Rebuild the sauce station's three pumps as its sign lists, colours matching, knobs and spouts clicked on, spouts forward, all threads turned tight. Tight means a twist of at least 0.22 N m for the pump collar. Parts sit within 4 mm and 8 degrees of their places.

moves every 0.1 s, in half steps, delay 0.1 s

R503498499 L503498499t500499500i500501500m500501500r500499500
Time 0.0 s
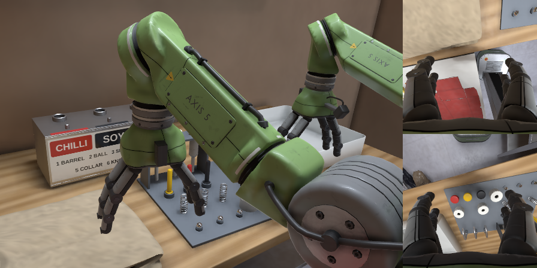C523 R565581431500600500407500463126t518426647i518574647m482574647r482426647e615534374 L486581367500600500593500537126t518574647i518426647m482426647r482574647e539545318

R505498515500504500500 L495498516500506500500t500495500i500505500m500505500r500495500
R510498543500508500500 L484498544498518499500i500505500m500505500
R517500570500512500500 L482498566498528499500t500495500i500505500m500505500r500495500
R522500589500516500500 L490498576497534501500t500495501i500508502m500508502r500492502
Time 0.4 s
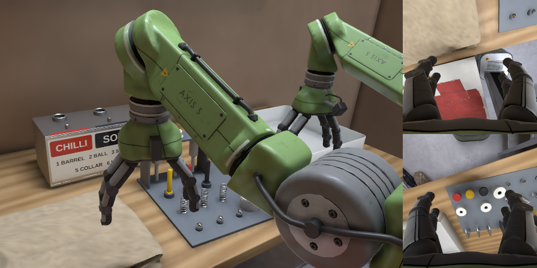C523 R566581436500600500406500467126t518426647i518574647m482574647r482426647e614533377 L483581373501600499596500529122t518569647i518431647m482431647r482569647e536544321

R528500598502518501500 L501498573497538501500t500481503i500529504m500529504r500470504
R536498597502518501500 L511498564497538501500t500499501i500505501m500505501r500495501e484490544
R542498594502518501500 L519496558499538502500t500488501i500519501m500519501r500481501e492484537
R546496592502518501500 L527496553499538502500t500510497i500484496m500484496r500516496e498482536
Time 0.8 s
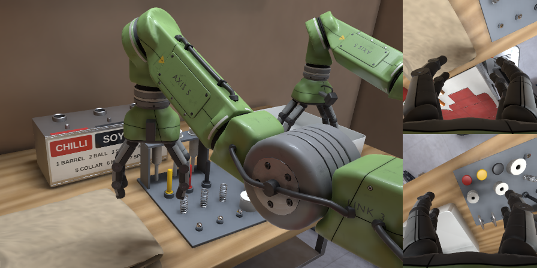C523 R572581457501600499402500479126t518426647i518574647m482574647r482426647e612530390 L483581388500600496600500503097t518560649i518447650m482447650r482553650e530542332

R549496591502518501500 L529496549497538501500i500486497m500486497r500514497e501484533
R551498590502518501500 L533498547497538501500t500510498
R554498590502516501500 L536498545497538501500
R556498586502516501500 L540498539497538501500e511488525
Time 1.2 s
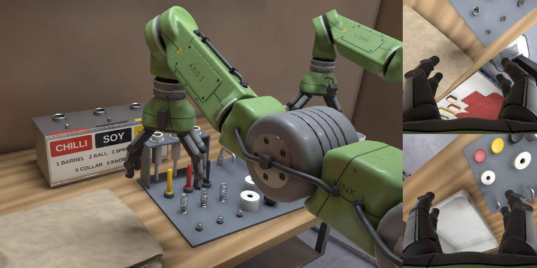C523 R580581474500600499401500490126t518426647i518574647m482574647r482426647e614524405 L489581397498600494598500479115t518566647i518435647m482435647r482565647e530539338

R555498576504516500500 L543498534497538501500e514484520
R551498563504514500500 L545496531499538502500
R535498539 L547496527499538502500
R516494516502502501500 L549496524497538501500
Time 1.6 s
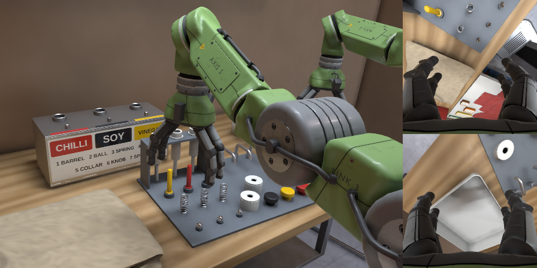C523 R592581492500600499400500502126t518426647i518574647m482574647r482426647e617515417 L498580406495600493586501449118t518567647i518433647m482433647r482567647e533537342

L551500520497536501500
L552500519499536502500
R500498493e498514499 L555498513499538502500e523492504
L555498509497538501500
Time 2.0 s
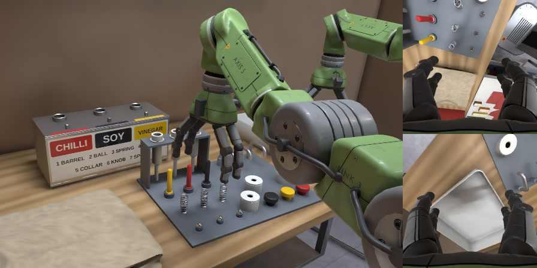C523 R593581493500600500400500502126t518426647i518574647m482574647r482426647e618512420 L509581411492599493569501428118t518567647i518433647m482433647r482567647e538538344

L557498506499538502500
L555498505498538503500
L556498500498538503500
L555500497499538502500
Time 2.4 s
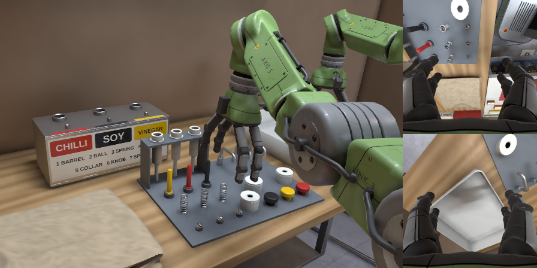C523 R593581493500600500400500502126t518426647i518574647m482574647r482426647e618514419 L519580413488599494550501413118t518567647i518433647m482433647r482567647e543537343

L555500493499538502500
L557498489498538503500
L556498487498536503500
L556500484499536502500
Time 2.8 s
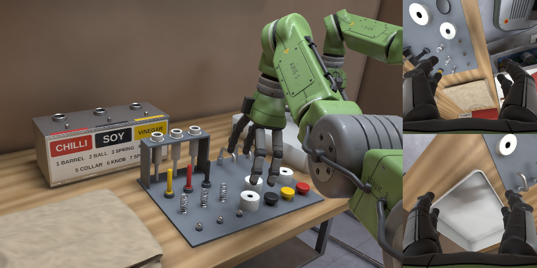C523 R593581493500600500400500502126t518426647i518574647m482574647r482426647e618514419 L532580412484599497521500402118t518567647i518433647m482433647r482567647e548540340

L552498482499538502500
L552498479501538503500
Re499496502 L551500476501538503500e516522477
L551500472501538503500
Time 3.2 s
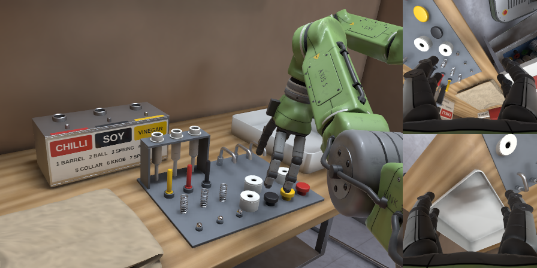C523 R593581493500600500400500502126t518426647i518574647m482574647r482426647e618514419 L543580408481598502493501400118t518567647i518433647m482433647r482567647e553542334

L549500471498538503500
L548498470499538502500
L547498467501538503500
L546500465501536503500
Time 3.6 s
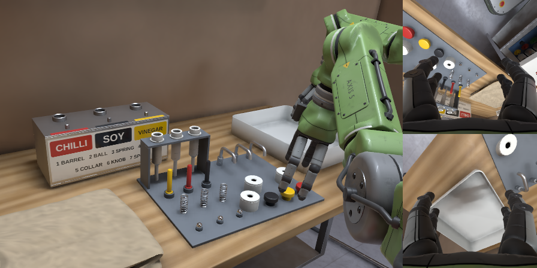C523 R593581493500600500400500502126t518426647i518574647m482574647r482426647e618514419 L553580403480598507466500406118t518567647i518433647m482433647r482567647e555546328

L543500463501536503500
L541500461501538503500
L539500460501538503500
L538500459501538503500
